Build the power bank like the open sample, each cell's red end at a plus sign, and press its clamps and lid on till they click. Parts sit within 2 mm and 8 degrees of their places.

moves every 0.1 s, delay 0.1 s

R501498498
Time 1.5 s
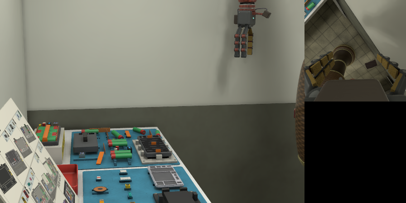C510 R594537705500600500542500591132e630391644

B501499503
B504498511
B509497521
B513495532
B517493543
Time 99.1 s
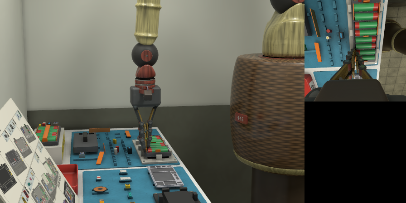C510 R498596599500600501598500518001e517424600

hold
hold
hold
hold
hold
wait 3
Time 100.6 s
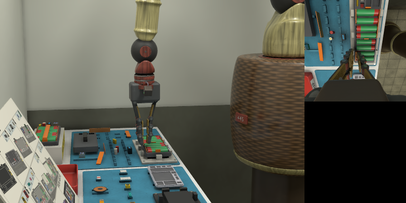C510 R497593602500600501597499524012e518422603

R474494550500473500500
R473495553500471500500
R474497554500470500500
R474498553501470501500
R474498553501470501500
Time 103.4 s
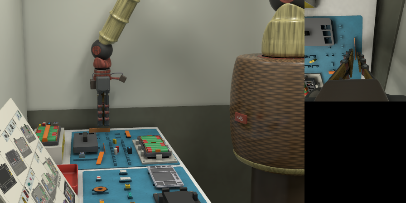C510 R454599682500600501480499598012e514447654

hold
R501503500
R501506500
R502508499
R501505499
R501503499
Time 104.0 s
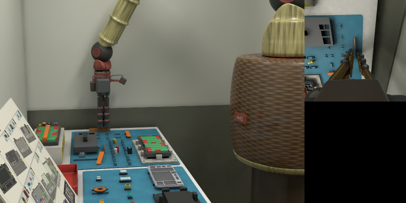C510 R454601682500600500480500598012e513449654

hold
R501499500
R501499500500500500488
hold
hold
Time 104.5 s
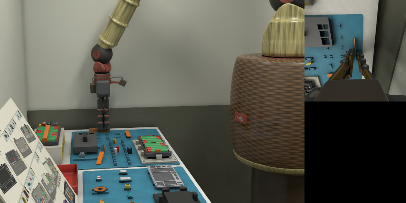C510 R454603682500600500480500598012e513450655

hold
hold
hold
hold
hold
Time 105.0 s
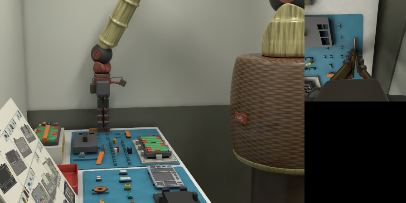C510 R454603682500600500480500598001e513450655

hold
hold
R502491499
R502485498500499501500
R505483492500495501500
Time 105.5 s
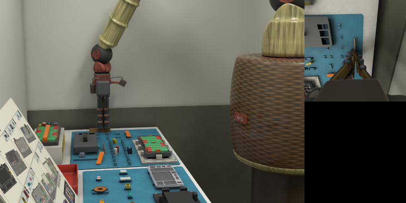C510 R454602681500600500480500598001e513450654

R512485483500489500500
R521485468500479499500
R528484455500470499500
R534485446500464499500
R536486443499462499500
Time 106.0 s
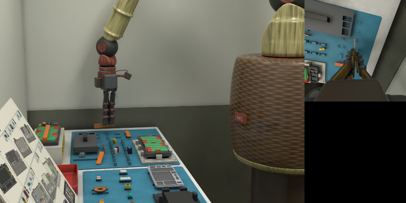C510 R461595669500600501453499588001e516437648

R537488443499461499500
R537490443499461499500
R536493443499461499500
R536495443499461499500
R535497445499462499500
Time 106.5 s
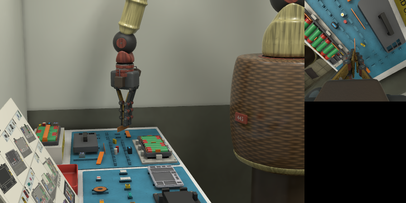C510 R480589640500600501407500536001e519423631

R532499449499466500500
R524502462499475500500
R516504476499484500500
R507505490499492499500
R503505498
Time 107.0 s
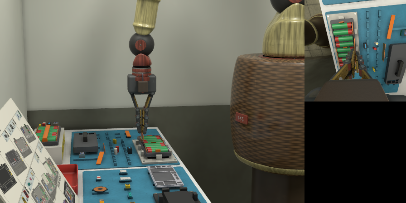C510 R495590617500600500401500484001e521420616

R501504500
R501502500
hold
R501499499500500501500
hold
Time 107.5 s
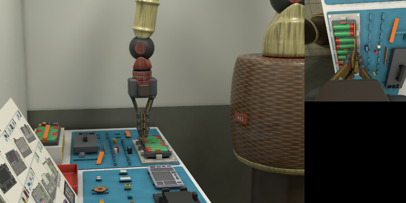C510 R495593617501600500402501482001e520422616

hold
R501498500
hold
R501498500
R501498501
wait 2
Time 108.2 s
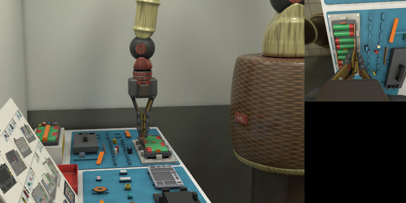C510 R495593617500600500402500482001e520422616

hold
R501503499
R501507499
R502508499
R502505499
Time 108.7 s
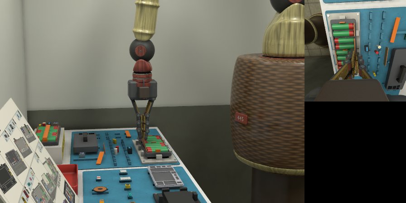C510 R495595617500600500402500482001e519423616

R502503500
R501501500
R501500500
hold
hold
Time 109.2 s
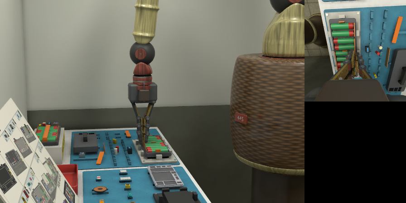C510 R495597617500600500402500482001e518426616

hold
R501497499
R501496499500500501510
R501497500500500501506
R501498500500500500500
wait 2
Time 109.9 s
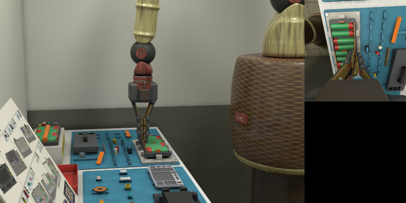C510 R495596617500600500402500482005e518425616

hold
hold
hold
R502494500
R500491500500500500497
R493488501
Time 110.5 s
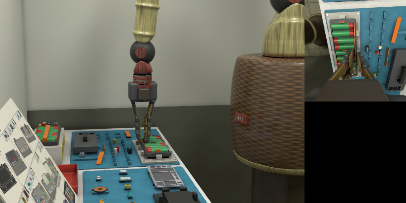C510 R495595617500600500402500482012e518425616

R483489502
R466491506
R451496509
R444500510
R445503509
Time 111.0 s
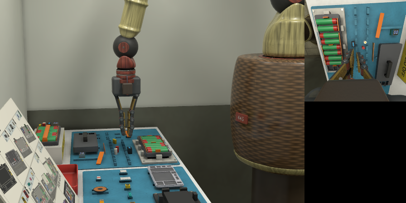C510 R478592620500600500402500482008e517425617

R459506506
R475507504
R491507502
R498504500
R502503499
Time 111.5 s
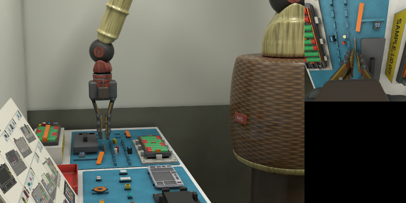C510 R462596622501600500402501482008e512434618

R501502499
R501501500
hold
hold
hold
hold
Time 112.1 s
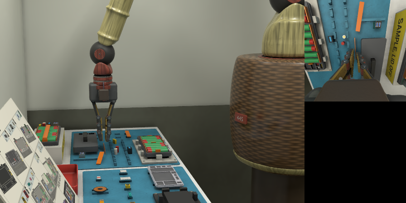C510 R462597622500600500402500482008e511435618

hold
R501504499
R501510499500499500500
R502511499
R502507500
R501503500
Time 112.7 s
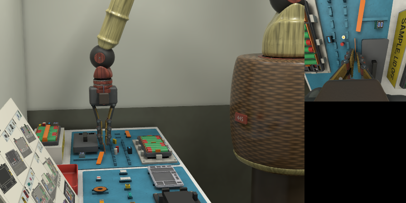C510 R462601622501600500402501481008e510438618

R501501500
hold
hold
R501499499500500501492
hold
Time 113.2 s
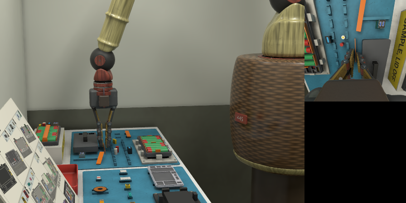C510 R462603622500600500402500481008e509440619

R502498500
hold
hold
hold
hold
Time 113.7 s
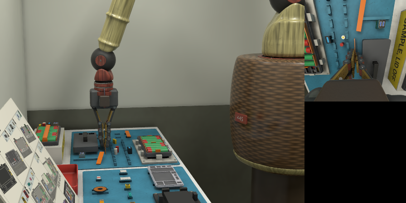C510 R462603622500600500402500481001e509439619

hold
R501498499
hold
hold
hold
R501488500
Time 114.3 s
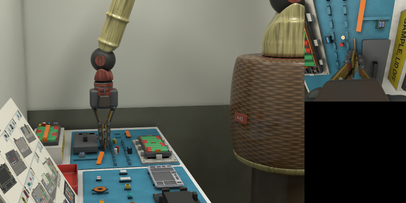C510 R462603622500600500402500481001e509439619

R502479499
R508477498
R519484495
R532486491
R544486488
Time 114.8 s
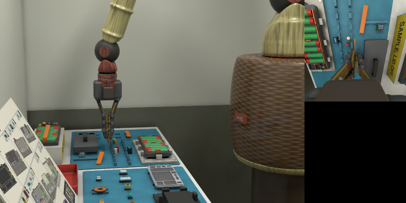C510 R467595621499600500402499481001e513432618

R553487486
R556488485500501500500
R557491485500501500500
R556493485
R552496486499500500500
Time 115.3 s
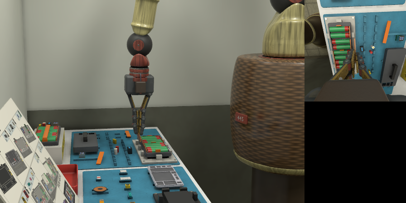C510 R494590614498600500402498482001e521420614

R547498487
R537500491
R526503493
R515505496
R507505499
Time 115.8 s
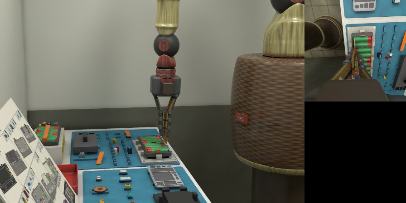C510 R514590609498600500402498482001e529417610

R501504500
R501503500
R501501500500500501500
hold
hold
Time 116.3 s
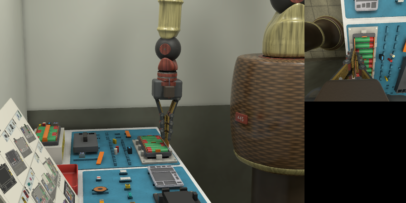C510 R514593609498600499402498482001e532420610

hold
R501499500
hold
hold
hold
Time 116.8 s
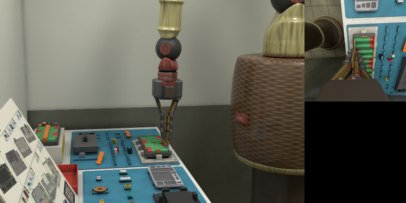C510 R514592609498600499402497482001e533420610

R502500500
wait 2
R501498500
R501499500
R501503500
R502507500
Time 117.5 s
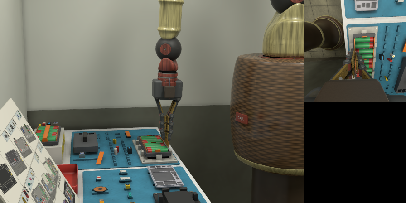C510 R514593609498600499402497482001e533421610

R502508500
R502506500
R501503500
hold
R501500500
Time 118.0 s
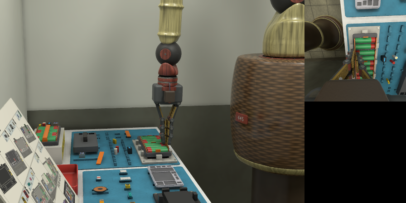C510 R514597609498600499402498482001e533424610

hold
hold
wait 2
R501497500
R501496500499500500510
R501497500500500500506
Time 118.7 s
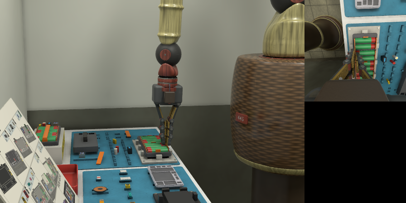C510 R514597609498600499402498482001e533425610

R502498500500500501500
hold
R501498500
hold
hold
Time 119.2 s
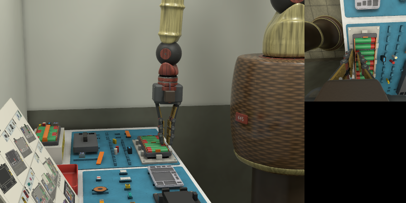C510 R514596609497600499402497482012e535424610

hold
R501495500
R500491500500500500514
R494490499
R486491497
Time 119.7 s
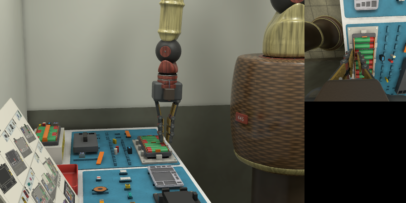C510 R514594609497600499402497482012e535423610

R472493495
R461494493500500499500
R452495491
R446495490
R443497490500501500500
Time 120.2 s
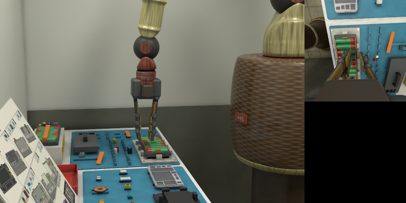C510 R494591605498600499402498482026e527422607

R443498490
R442500490500501500500
R442502489
R444504490501500500500
R448505490
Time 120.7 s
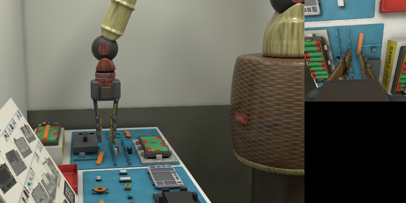C510 R463592599500600500401500483026e518431604

R460506492
R474506495
R487505497
R496504499
R501504499
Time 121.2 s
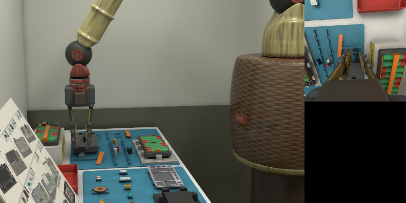C510 R447596596500600500401500483026e511443602

R502502500
R501501499500500500500
hold
hold
hold
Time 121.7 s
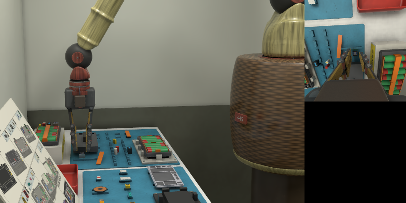C510 R447598596500600500401500483026e511445602

hold
hold
R502497500
hold
hold
R502498499
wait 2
R501502500
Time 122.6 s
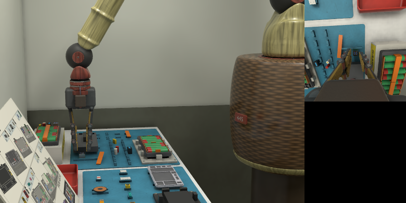C510 R447598596500600500401500483026e511444602

R501505500500501500500
R501507500
R501505499
R502504499
hold
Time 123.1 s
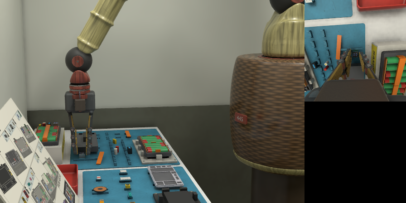C510 R447601596500600500401500484026e510447602

R502499500
R501498500500500500487
hold
hold
hold
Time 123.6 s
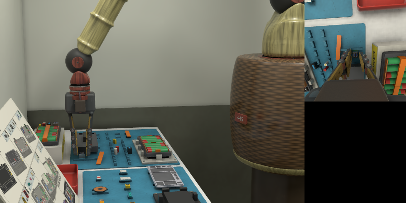C510 R447602596501600500401501484023e510448602

hold
hold
hold
R502498500500500501495
hold
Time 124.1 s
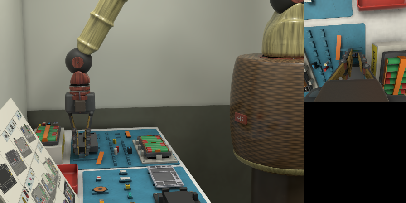C510 R447602596500600500401500484017e510447602

hold
hold
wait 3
R501492499
R502485500
R508478504
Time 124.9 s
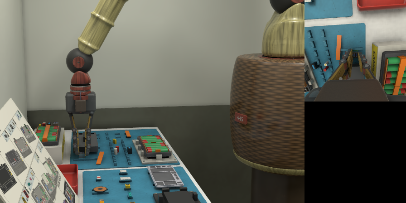C510 R447601596500600500401500484017e510447602

R517477511
R529476521
R541476531500499499500
R549479536
R552482538
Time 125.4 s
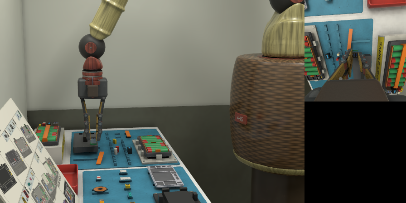C510 R458590605499600500401499483017e517432607

R553488539
R553492539
R553497538
R552500538
R551505537
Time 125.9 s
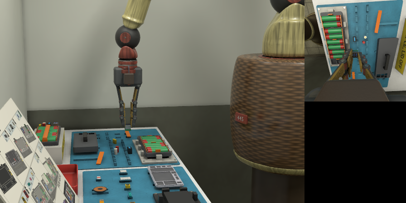C510 R485585626500600500401499483017e528420621

R547508534
R536513525
R522515515
R510514507
R503510502500499500500
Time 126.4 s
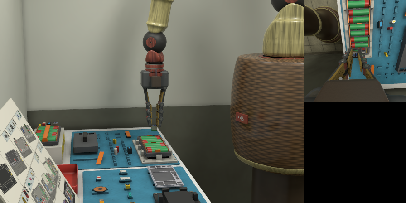C510 R505590641500600500401500483017e532420633

R502505500
R502502499
hold
hold
hold
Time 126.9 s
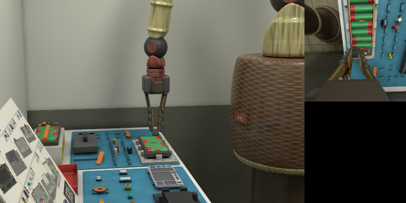C510 R506594642500600500402500482017e531423634

R501499500
hold
hold
R501499500
hold
hold
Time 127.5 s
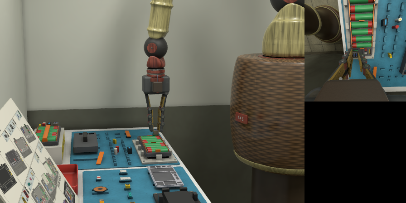C510 R506594642500600500402500482017e531423635

hold
R501501499
R501504499
R501504499
R501502500
hold
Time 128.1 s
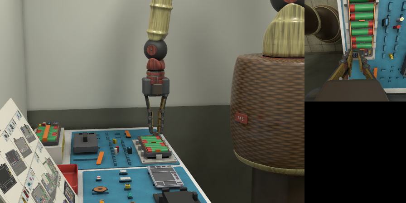C510 R505596642500600500402500482017e530425635

hold
hold
hold
R501498500501500500510
R501498500501500500506
hold
